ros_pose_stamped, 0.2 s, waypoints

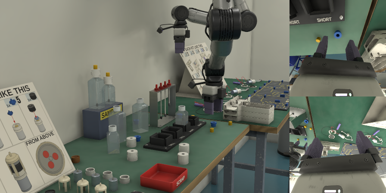R 196 -194 282, 0 0 -100, 0 -100 0, 94. L 36 149 71, 1 0 -100, -57 -82 0, 52. Base. Camera 65 1759 479, 15 -96 -21, -99 -15 -2
right_pose: {position: {x: 0.1962, y: -0.1935, z: 0.2815}, orientation: {x: 1.000, y: 0.000, z: 0.000, w: 0.001}}
right_gripper: {position: 0.0940}
left_pose: {position: {x: 0.0362, y: 0.1490, z: 0.0713}, orientation: {x: 0.953, y: -0.301, z: 0.003, w: 0.001}}
left_gripper: {position: 0.0516}
base: {forward: 0.0000, left: 0.0000, turn_left: 0.000}

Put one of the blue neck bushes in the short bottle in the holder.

right_pose: {position: {x: 0.1961, y: -0.1933, z: 0.2816}, orientation: {x: 1.000, y: 0.000, z: 0.000, w: 0.000}}
left_pose: {position: {x: 0.0343, y: 0.1481, z: 0.0707}, orientation: {x: 0.954, y: -0.301, z: 0.001, w: 0.000}}
